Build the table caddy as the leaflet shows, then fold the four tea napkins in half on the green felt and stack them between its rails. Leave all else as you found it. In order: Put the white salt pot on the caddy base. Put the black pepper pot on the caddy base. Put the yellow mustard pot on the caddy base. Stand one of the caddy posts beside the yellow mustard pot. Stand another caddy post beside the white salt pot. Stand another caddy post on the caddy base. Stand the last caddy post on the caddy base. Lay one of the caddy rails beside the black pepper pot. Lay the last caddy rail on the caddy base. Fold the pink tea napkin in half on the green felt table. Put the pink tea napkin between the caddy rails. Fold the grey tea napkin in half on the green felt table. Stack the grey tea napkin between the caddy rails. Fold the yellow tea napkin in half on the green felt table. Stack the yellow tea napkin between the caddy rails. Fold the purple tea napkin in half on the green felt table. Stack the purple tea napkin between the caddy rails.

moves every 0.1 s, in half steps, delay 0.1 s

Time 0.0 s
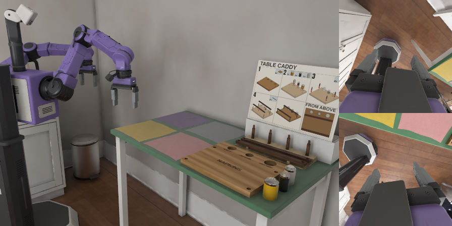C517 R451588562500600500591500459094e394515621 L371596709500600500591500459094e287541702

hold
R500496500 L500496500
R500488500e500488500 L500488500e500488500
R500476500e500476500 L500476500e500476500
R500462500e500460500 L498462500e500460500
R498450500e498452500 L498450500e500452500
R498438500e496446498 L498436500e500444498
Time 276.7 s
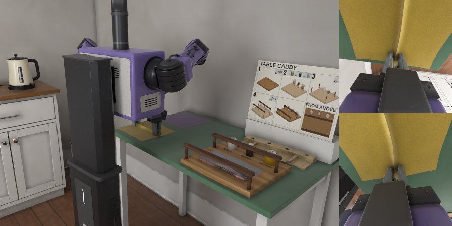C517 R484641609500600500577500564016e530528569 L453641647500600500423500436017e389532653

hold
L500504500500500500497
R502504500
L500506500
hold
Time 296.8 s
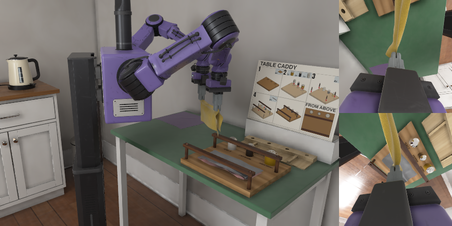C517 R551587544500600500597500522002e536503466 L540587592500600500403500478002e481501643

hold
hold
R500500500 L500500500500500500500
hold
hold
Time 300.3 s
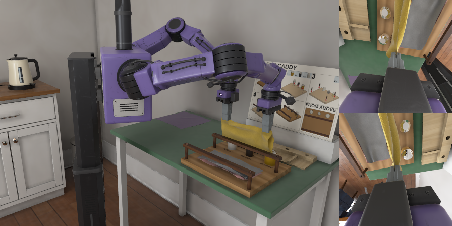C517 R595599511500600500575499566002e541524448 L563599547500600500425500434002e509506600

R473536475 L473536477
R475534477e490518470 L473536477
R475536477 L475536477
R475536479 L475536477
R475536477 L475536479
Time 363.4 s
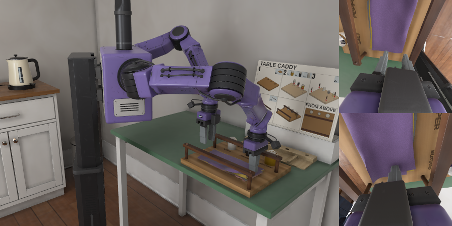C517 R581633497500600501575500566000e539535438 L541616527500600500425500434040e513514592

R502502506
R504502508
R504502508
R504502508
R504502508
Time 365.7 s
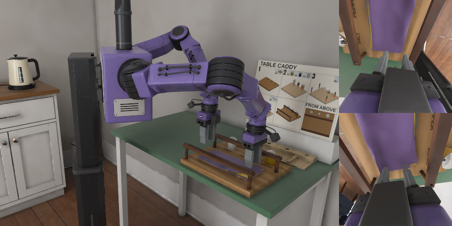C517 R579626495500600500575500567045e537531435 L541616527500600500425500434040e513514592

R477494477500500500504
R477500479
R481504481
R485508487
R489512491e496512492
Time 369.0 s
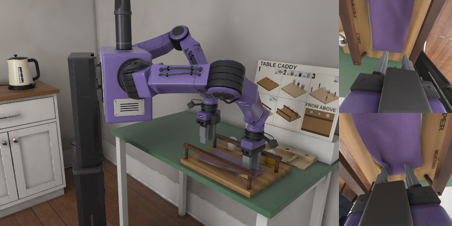C517 R579632495500600500575500567049e538534436 L541616527500600500425500434040e513514592

hold
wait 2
R500498498
R500496498
R498492498
R498490498
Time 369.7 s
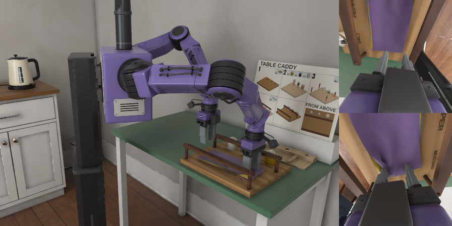C517 R579632496500600500575500567049e538534437 L541616527500600500425500434040e513514592

R496488496
R496488496
R494488494
R494488494
R494488494
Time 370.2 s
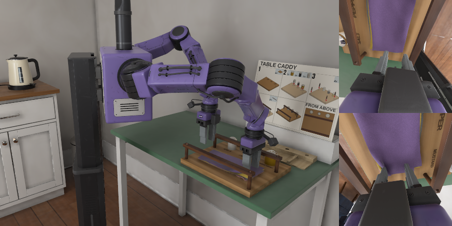C517 R578630495500600500574500567049e537533435 L541616527500600500425500434040e513514592

R494488494
R496490494
R496492496
hold
hold
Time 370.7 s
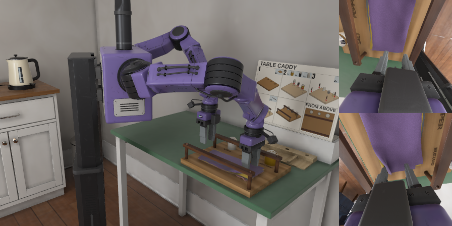C517 R577628494500600500575500567049e535532433 L541616527500600500425500434040e513514592

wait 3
R500502498
R500506498
R498512498
R498516500
R498518500e502512500
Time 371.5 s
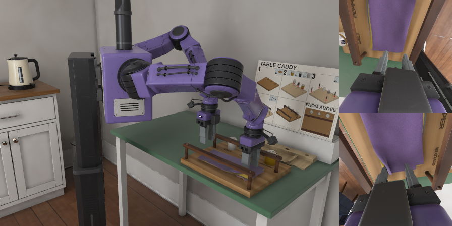C517 R577629493500600500575500567049e535532433 L541616527500600500425500434040e513514592

R498518498
R498516498500500502500
R500512498
hold
hold
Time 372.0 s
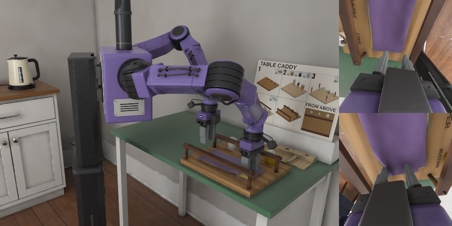C517 R577632493499600500575501567049e536534434 L541616527500600500425500434040e513514592

hold
hold
hold
R500502500
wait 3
R498502500
hold
R498502500500500500504
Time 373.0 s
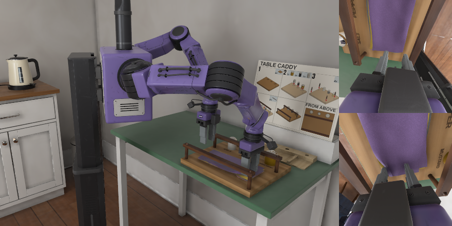C517 R577633493499600500575501567049e536534434 L541616527500600500425500434040e513514592

R500502500
R500502500500500500504
hold
R500500500500500500503
R500502500
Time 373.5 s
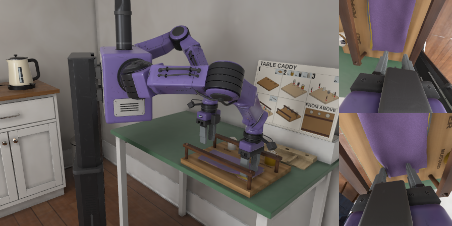C517 R576633493499600500575501567057e536534434 L541616527500600500425500434040e513514592

R500502500500500500503
hold
hold
R500502500
hold
hold
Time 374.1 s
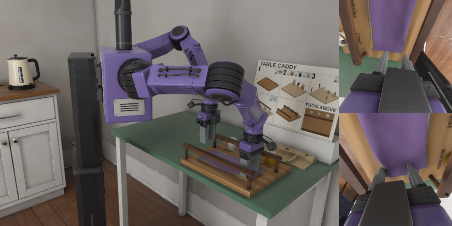C517 R576633493499600500575501567063e536534434 L541616527500600500425500434040e513514592

hold
hold
hold
R500502502
R500506502
R500508500
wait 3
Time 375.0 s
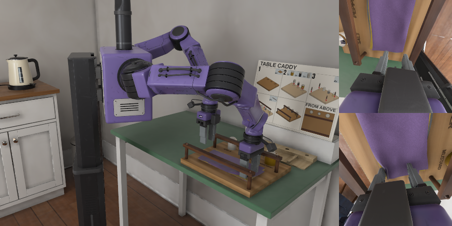C517 R576634493499600500575501567063e537535434 L541616527500600500425500434040e513514592

hold
R500504500
hold
R500504500500500500504
hold
R500502500500500500504
hold
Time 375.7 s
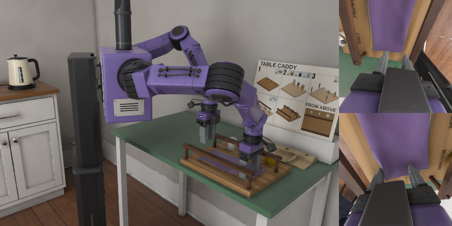C517 R576634493500600500575500567071e537535434 L541616527500600500425500434040e513514592

R500504500500500500505
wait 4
R500502500
hold
hold
hold
R500502498500500502496
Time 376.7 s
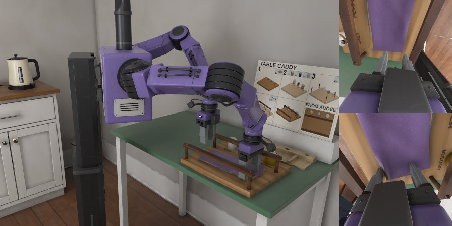C517 R576634493500600501575500567075e536535434 L541616527500600500425500434040e513514592

R498502496
R498504494
R496504492498500500500
R496502492498500500497
R494502492
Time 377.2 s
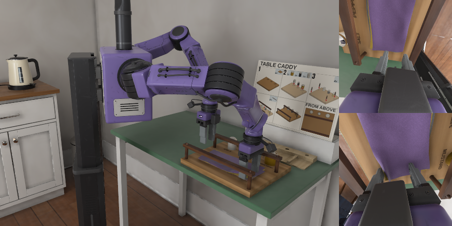C517 R576635492500600501575500567069e536535433 L541616527500600500425500434040e513514592

R494502492
R496504492
R496504494
hold
hold
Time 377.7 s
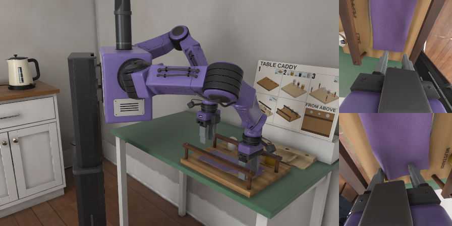C517 R575635491500600501575500567069e535535432 L541616527500600500425500434040e513514592

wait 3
R500498498
R498496498
R498490498
R498484498
R500478500
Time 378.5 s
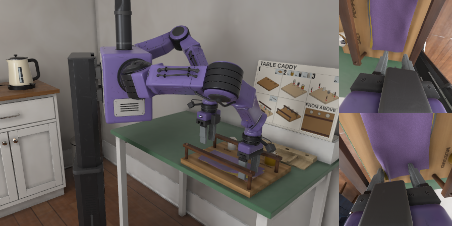C517 R575634491500600500575500567069e535534432 L541616527500600500425500434040e513514592

R500474500
R502470502
R502466504
R504464506
R504462508
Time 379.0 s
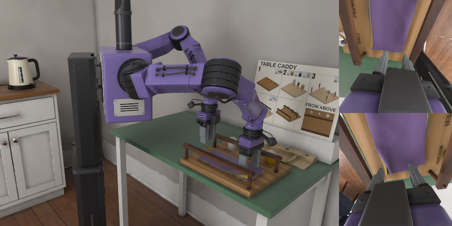C517 R575627491500600500575500567069e534532431 L541616527500600500425500434040e513514592

R507458510
R507456512
R507460510
R507466510e500494502
R506474506
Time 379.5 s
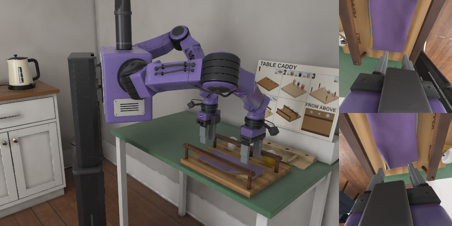C517 R577619493500600500575500567069e533528431 L541616527500600500425500434040e513514592

R504480506
hold
hold
hold
hold
hold
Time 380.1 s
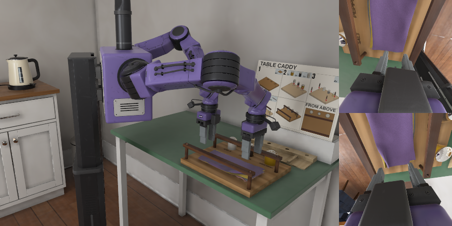C517 R578615494500600500575500567069e533527431 L541616527500600500425500434040e513514592

R502506502500500500495
R504514504
R510524505500500500495
R512532507
R515538509500500500495
R515538509
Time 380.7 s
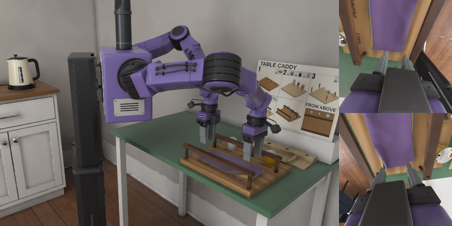C517 R579619495499600500575500567059e535528433 L541616527500600500425500434040e513514592

R510536507500500500495
R508532506
R504530504500500498495
R502526502500500498500
R498524500500500500497
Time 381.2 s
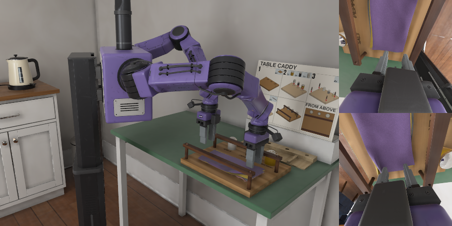C517 R581627496499600500575501567044e538531437 L541616527500600500425500434040e513514592

R496518498500500500500
R496512496
R492508492
R489504491
R487500491
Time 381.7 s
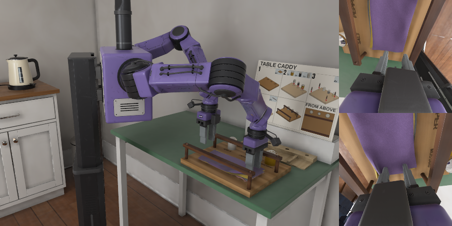C517 R581631496500600500574500567041e538533438 L541616527500600500425500434040e513514592

R487498491
R487498489e489504483
R487498489
R487498489
R489496491
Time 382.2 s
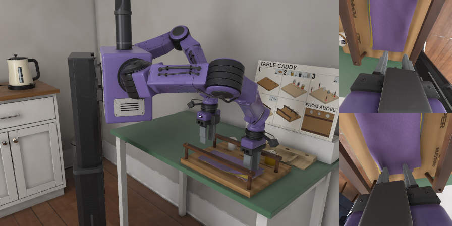C517 R578631493500600500575500567041e536533434 L541616527500600500425500434040e513514592

R489496491
R489494491
R490492493
R494486494
R496480498
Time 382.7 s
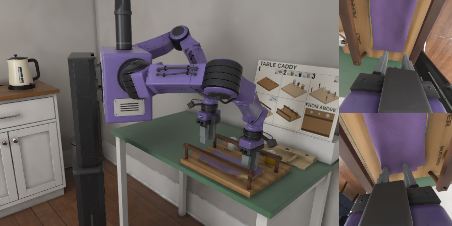C517 R576630491500600500575500567041e534532432 L541616527500600500425500434040e513514592

R500474500
R500472502
R502470504
R504466506
R507462510
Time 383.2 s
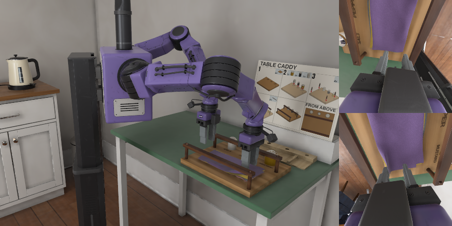C517 R575624491500600500575500567041e533530430 L541616527500600500425500434040e513514592

R507458512
R507462512
R507470510e500494502
hold
R502494502
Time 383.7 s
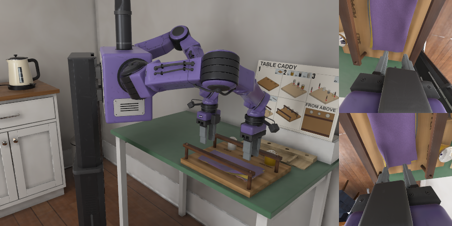C517 R577616493500600500575500567041e532527431 L541616527500600500425500434040e513514592

hold
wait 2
R498494500 L500494502
R498486500500500500503 L500486502500498500503
R500476500 L500476502
R500468502500500500510 L498468504500498500511
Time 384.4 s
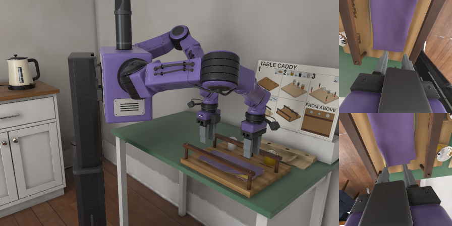C517 R577615493500600500575500567044e532527430 L541615527500600500425500434042e513514592

R498456502 L498456508
R496448502500500500518 L499448512500500498518
R496440502 L497440518
R496438502500500500515 L497438522500500500516e482468535
R494440504 L497440526e482474537
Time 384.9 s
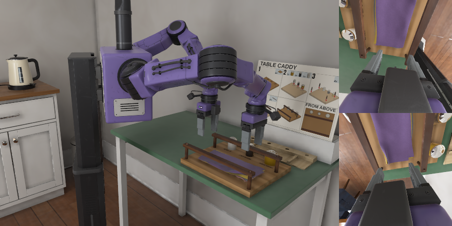C517 R577605494500600500575500567072e530523429 L541605529501600500426500433071e510508595

R496448504500500500508 L497448524500500502507
R496460504 L497460520
R498470502 L497472516
R498484500 L498482508
L500492504
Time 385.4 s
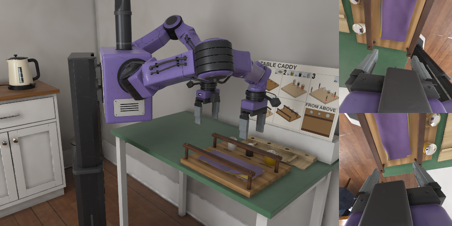C517 R576595495500600500575500567094e528520428 L540595534500600500426500433094e507503602

hold
R500500500
hold
hold
B493500500
B480500500
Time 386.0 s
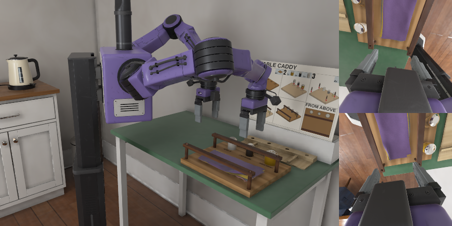C517 R576594494500600500575500567094e528519428 L540594535500600500426500433094e506502602

B465500500
B454500499
B445500499
B439500499
B436500500
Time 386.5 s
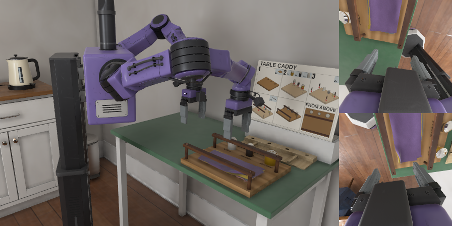C517 R558594490500600500575500567094e510519424 L522594530500600500426500433094e488502598

B438500500
B443500500
B452500500
B464500500
L506502502500500500500 B478500500
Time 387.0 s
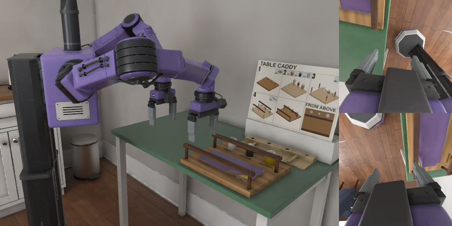C517 R528593482500600500575500567094e480519416 L492593522500600500426500433094e459502590

hold
hold
hold
hold
hold
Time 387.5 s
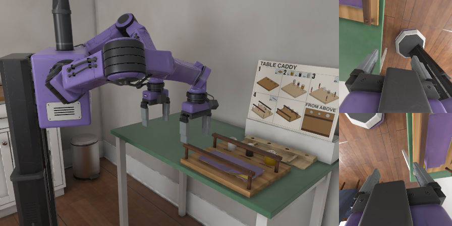C517 R523594481500600500575500567094e475519415 L488594521500600500426500433094e454502589

hold
hold
hold
hold
hold
